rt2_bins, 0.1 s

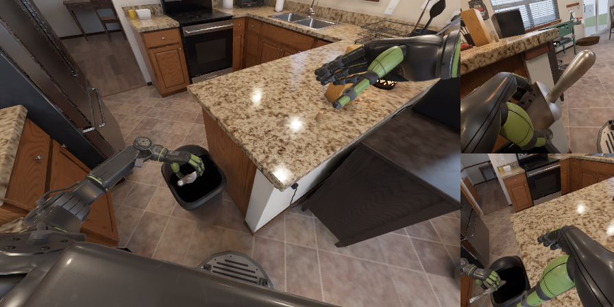R 438 -117 1223, -9 74 -67, 99 12 1, 96, tips 15 -12 123, 21 106 124, 4 106 125, -13 107 122, -28 104 102. L 406 240 812, -26 -51 -82, -38 83 -40, 55, tips 15 -12 124, 21 -81 125, 5 -83 125, -12 -87 121, -27 -81 109. Camera 98 16 1380, 62 13 -77, 20 -98 0

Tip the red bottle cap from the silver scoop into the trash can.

0 128 128 128 128 128 128 0 128 128 128 128 128 128 128 128 128 128 128 128 128 128 128 130 127 131 127 143 129 148 128 128 128 128 128 128 128 128 128 128 128 128 128 128 128
